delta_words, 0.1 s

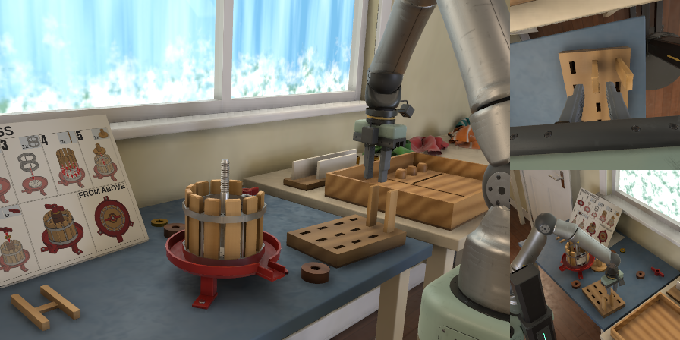R 285 282 1160, 0 100 0, 64 0 -77, 29. Base. Camera 434, 1 23 97, 100 -3 0

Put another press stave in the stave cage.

R down 14 tipaway 0 B500500500
